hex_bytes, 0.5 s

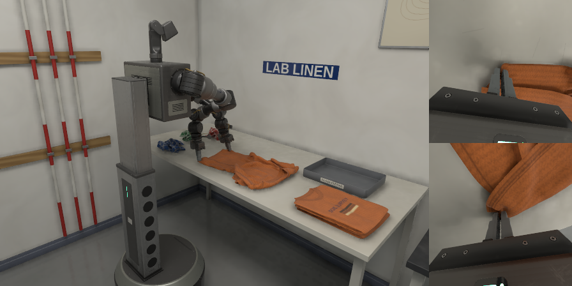R -94 711 1769, 10 99 -3, 55 -8 -83, 5. L 108 710 1958, 28 94 21, 66 -3 -75, 5. Base. Camera 736, 0 32 95, 100 -1 0

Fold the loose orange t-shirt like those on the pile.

82583259F800800800FE98DB8135C3800800800EF6800800800
